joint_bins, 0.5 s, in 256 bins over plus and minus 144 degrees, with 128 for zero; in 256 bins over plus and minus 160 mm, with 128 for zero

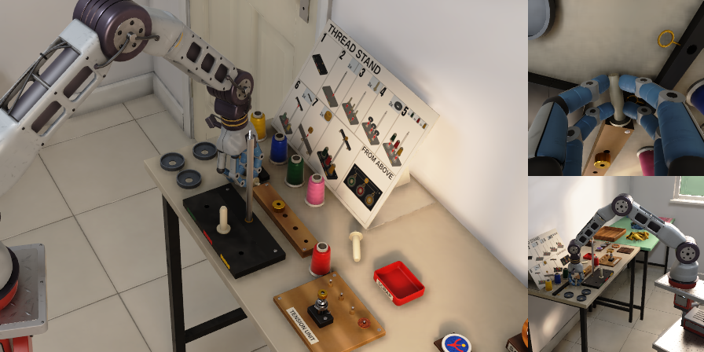R joints 59 52 87 -10 38 1, 589 -567 19, -7 -10 -99, 61 -79 3, 8, tips 19 -14 146, 18 11 146, -18 15 146, -18 -9 145. Torso joints 420. Camera -892 -281 1363, 73 -17 -66, -20 -98 3

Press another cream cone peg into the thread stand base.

131 119 137 138 123 123 0 127 128 129 128 128 128 128 128 128 128 128 128 128
